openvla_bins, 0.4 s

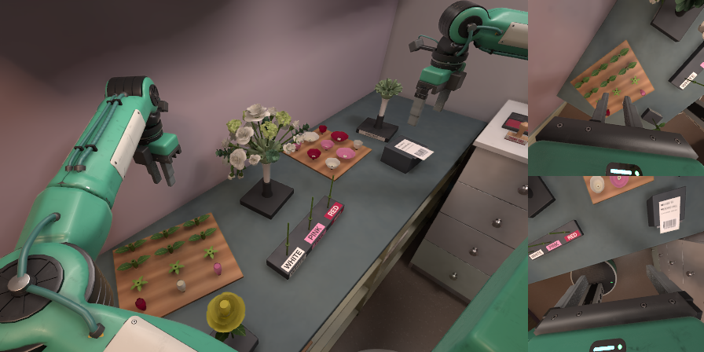R 419 -162 706, 3 76 65, 80 -41 43, 110. L -239 7 652, 4 75 66, 96 17 -24, 28. Base. Camera 687, -3 -76 -65

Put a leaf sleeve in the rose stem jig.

128 128 128 128 128 128 255 80 161 148 130 169 164 64 128 128 128
